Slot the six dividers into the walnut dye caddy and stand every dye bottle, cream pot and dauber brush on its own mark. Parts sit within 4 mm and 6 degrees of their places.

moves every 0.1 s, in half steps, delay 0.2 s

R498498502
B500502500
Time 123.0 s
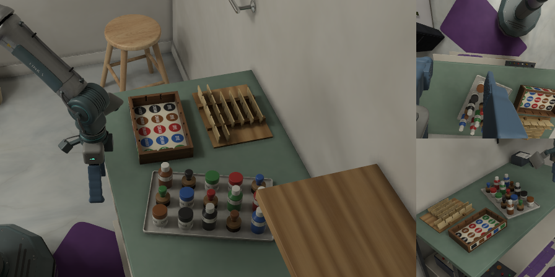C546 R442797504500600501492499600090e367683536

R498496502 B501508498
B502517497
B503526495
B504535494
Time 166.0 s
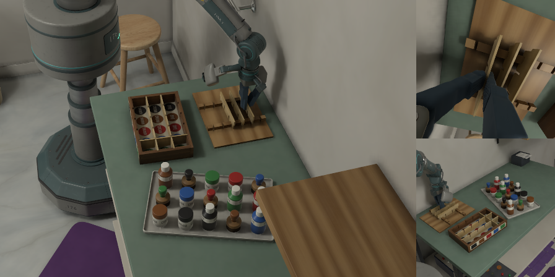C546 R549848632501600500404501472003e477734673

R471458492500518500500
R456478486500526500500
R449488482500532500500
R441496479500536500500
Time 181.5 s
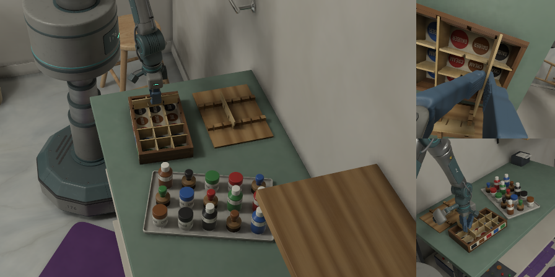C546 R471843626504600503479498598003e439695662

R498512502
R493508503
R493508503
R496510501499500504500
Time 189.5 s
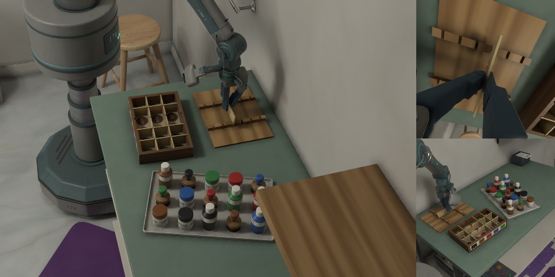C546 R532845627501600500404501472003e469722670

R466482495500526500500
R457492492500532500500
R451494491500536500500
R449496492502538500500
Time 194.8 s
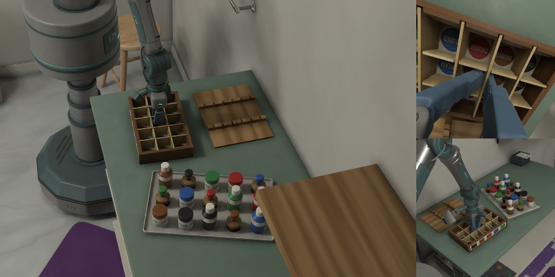C546 R473852613500600502478498598015e443707654

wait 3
R498492502
R497484504
R499466504
R499448504
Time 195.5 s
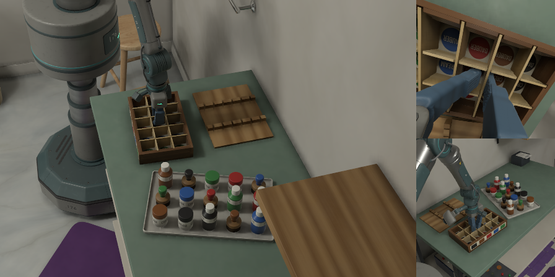C546 R473852613500600502478498598011e443707654

R500424502
R498408502498500500500
R498402502
R497408503498500500500
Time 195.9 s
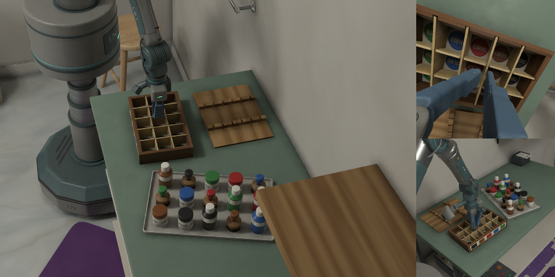C546 R473843614500600502478498598011e440700657

R500426502
R500444502
R500468502
hold
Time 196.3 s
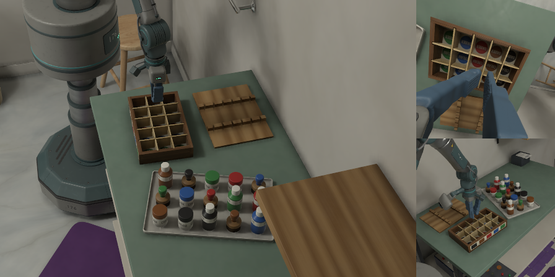C546 R473825614500600500478500598011e435689665

hold
hold
B498499502
B491494506
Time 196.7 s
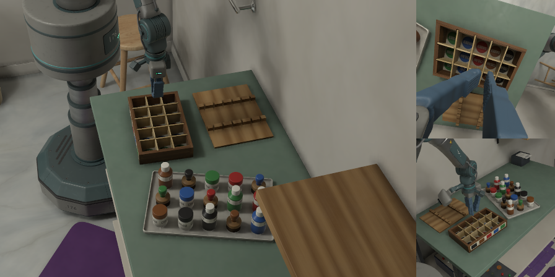C546 R473821614500600500478500598011e434688667

B482488514
B472480521
B463474528
B455468534
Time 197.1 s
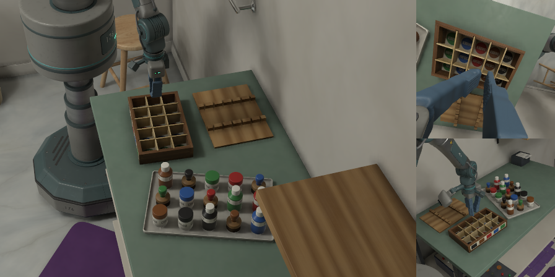C546 R471821614500600500476500597011e431688666

B449464539
B445461542
B442459544
B441458544
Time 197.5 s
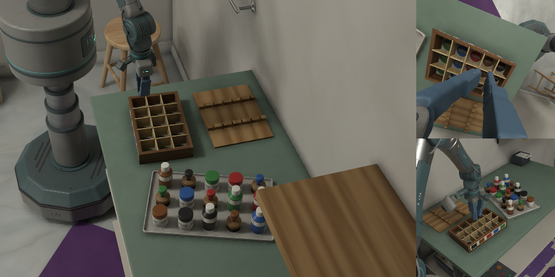C546 R460821615500600500467500594011e417688663

B442459544
B446461541
B451465538
B457469533
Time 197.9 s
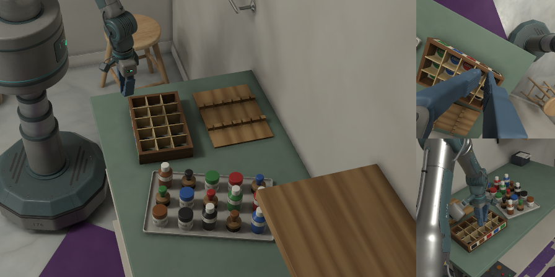C546 R446821614500600500455500590011e398688657

B464475527
B473481520
B483489513
B493495506
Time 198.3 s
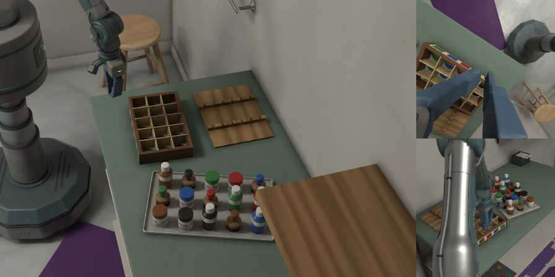C546 R437821613500600500448500585011e384688651

B498496503
B500490504
B499482507
B499475511
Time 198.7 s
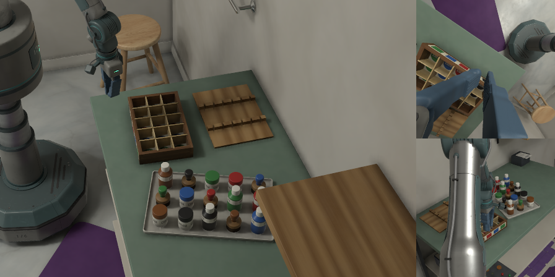C546 R436821613500600500446500584011e381688649

B498468514
B498461517
B497455520
B497449523
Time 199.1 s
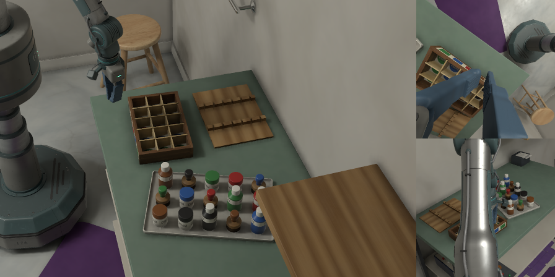C546 R438821606500600500444500583011e382688642

B497444525
B497438527
B497434529
B496430531
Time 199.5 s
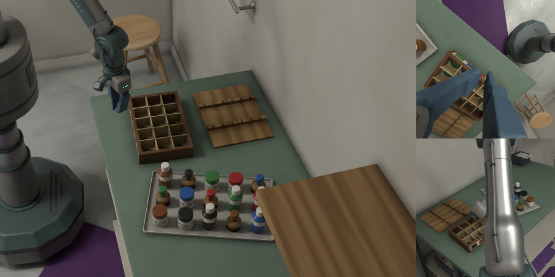C546 R444821593500600500438500579011e385688626

B496427533
B496424534
B497422535
B497421535
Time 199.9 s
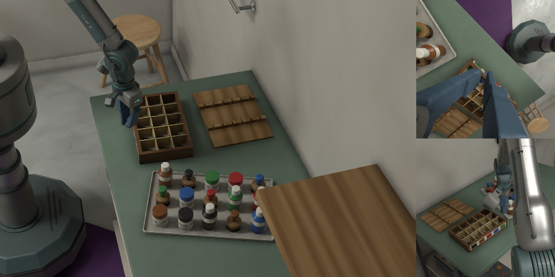C546 R453821576500600500432500573011e391688605

B497421535
B496421535
B496421535
B496423534
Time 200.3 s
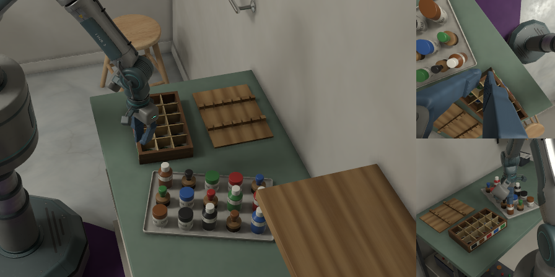C546 R465821559500600500425500566011e401688581

B497425533
B497429532
B497432530
B497436528
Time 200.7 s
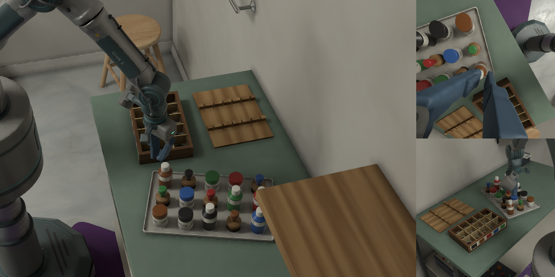C546 R478821543500600500419500559011e412688559

B497440526
B497446524
B497452522
B498458519
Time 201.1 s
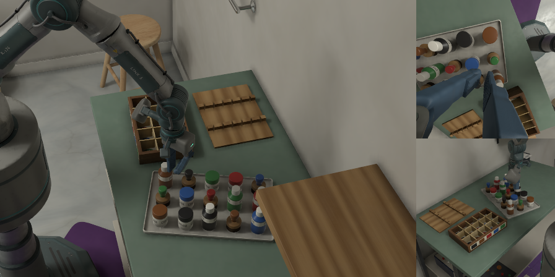C546 R490821531500600500415500552011e423688541

B498465516
B498472512
B498479509
B499485506
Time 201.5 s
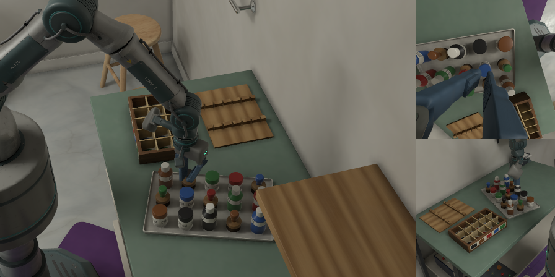C546 R498821524500600500412500548011e432688530

hold
hold
hold
hold
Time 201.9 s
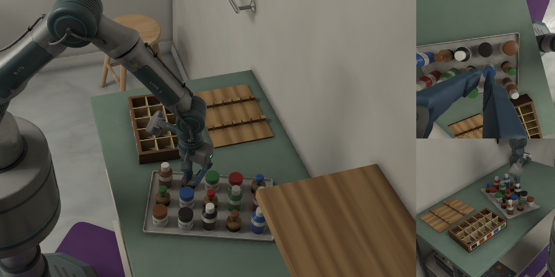C546 R501821521500600500411500546011e435687526

hold
R505494493500502500523
R513490486
R525502475500504500500
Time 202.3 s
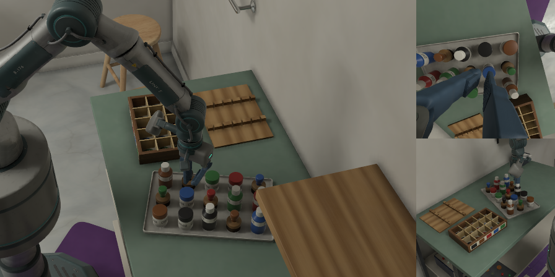C546 R501821522500600500411500546011e435688526

R531518470500506500500
R538532465500508500500
R540536466499508498500
R531536470499508498500
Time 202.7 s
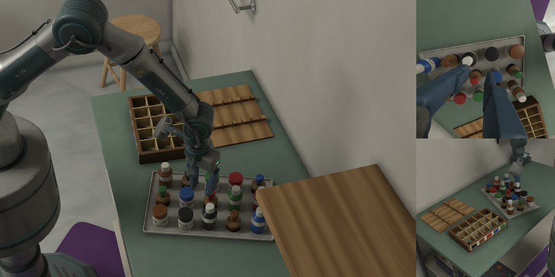C546 R506823517499600501413499549034e438691524

R519532481
R506518491
hold
hold
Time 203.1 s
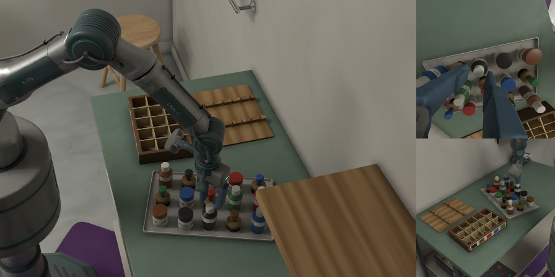C546 R513831511499600500415499553034e444699520

hold
hold
R498502501
R498508501
R497518499
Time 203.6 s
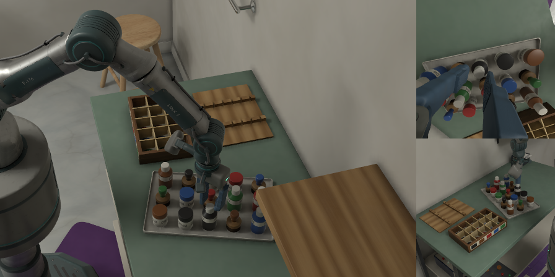C546 R513831511500600500415500553034e445699520

R497524499
R497524499
R500518500
R500510500
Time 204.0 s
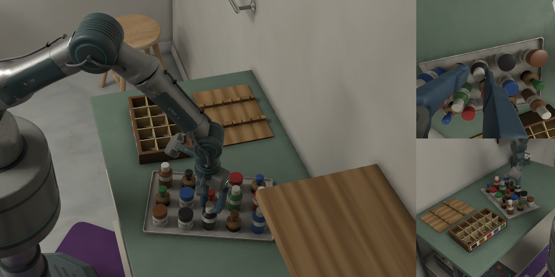C546 R513834511500600500415500553034e446702520

R499504498
R499500498
hold
hold
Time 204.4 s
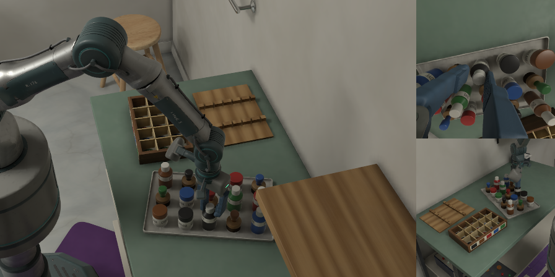C546 R513838511500600500415500553034e448704519

hold
R497496502499500498486
hold
hold
hold
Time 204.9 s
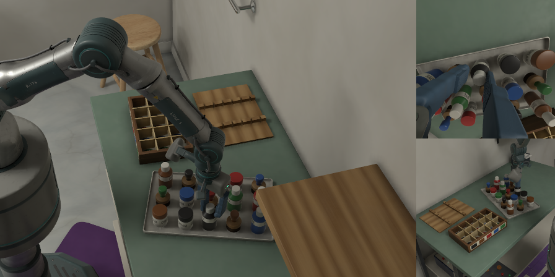C546 R513838511500600500415500553034e448704519

hold
hold
hold
R497498499500500500495
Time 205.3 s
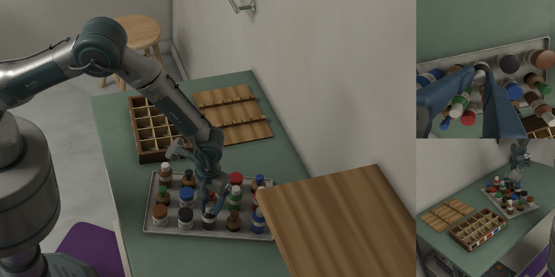C546 R513838511500600500415500553023e448704520

hold
hold
R498478501
R498456504
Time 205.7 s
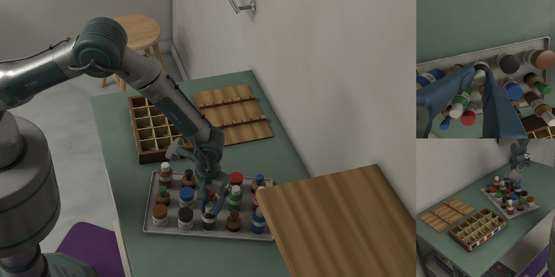C546 R513838511500600500415500553023e448704519

R494428513
R488416526
R486412542
R483424556
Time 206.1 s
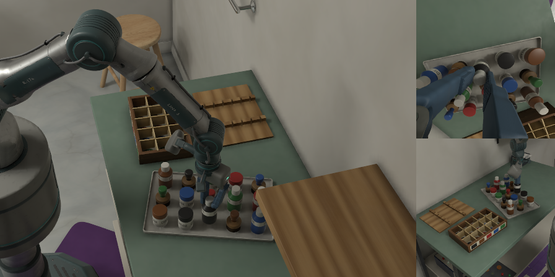C546 R513828512500600500415500553023e445699520

R479450572
R473476590
R468492604
R466496613
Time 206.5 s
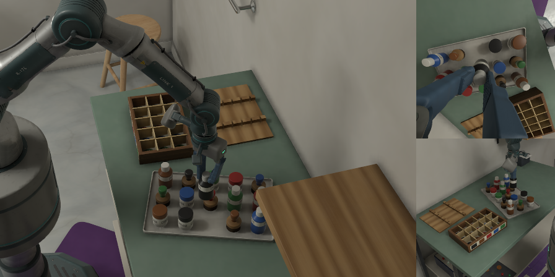C546 R509816524500600500415500553023e437690527

R464496616
R466496615
R466498615
R466502615
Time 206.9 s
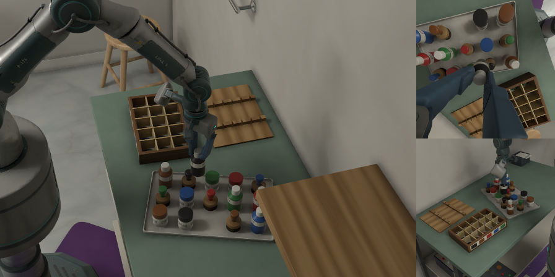C546 R503816547500600499415501553023e434687538

R466504615
R466504615
R466504615
R466506615
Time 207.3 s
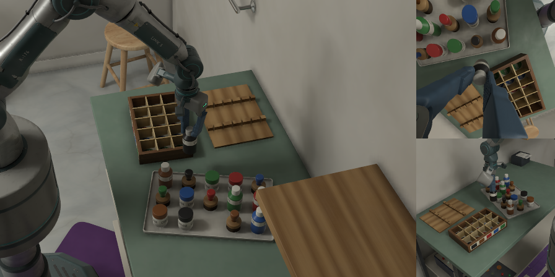C546 R497817570500600499415501553023e431686549

R466506615
R466506615
R467504614
R466506615
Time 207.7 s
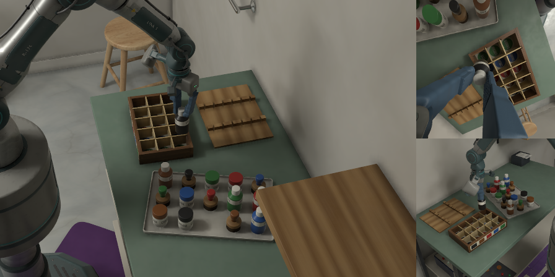C546 R490818593500600499415500553023e428688561

R467506614
R466506613
R468506607
R470506599
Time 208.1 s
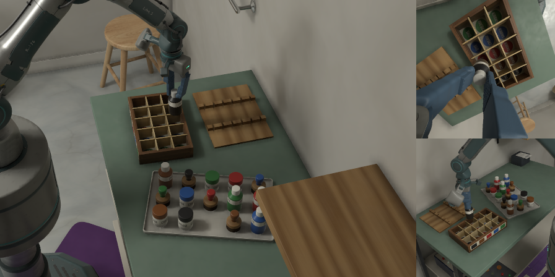C546 R484820616500600499415500553023e426691573

R477512578
R483518553
R492512526
hold
